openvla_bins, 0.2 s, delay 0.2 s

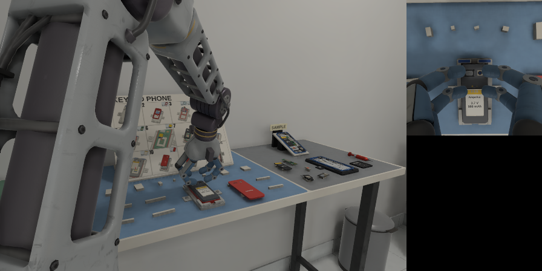R -17 126 702, -14 84 52, 91 -10 41, 22, tips 18 -20 131, 18 19 130, -18 19 130, -18 -19 131. Base. Camera 323, 0 -97 -23

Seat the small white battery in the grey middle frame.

128 128 128 128 128 128 63 128 128 128 128 128 128 128 128 128 128 128 128 128 128 128
